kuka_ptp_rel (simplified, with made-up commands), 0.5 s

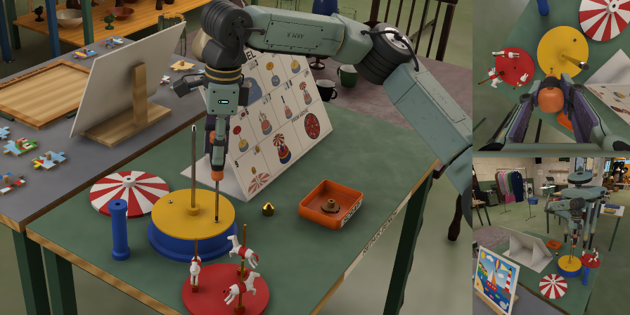R joints 15 118 -77 82 -64 102 26, 670 280 223, 2 4 -100, 74 -68 -1, 31. Torso joints 619. Base. Camera -20 1034 835, 55 -65 -52, -74 -67 4

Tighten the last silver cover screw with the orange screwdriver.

PTP_REL {A1 -0.59, A2 0.81, A3 -0.69, A4 0.29, A5 -1.04, A6 1.02, A7 61.51}
GRIP(22.7)
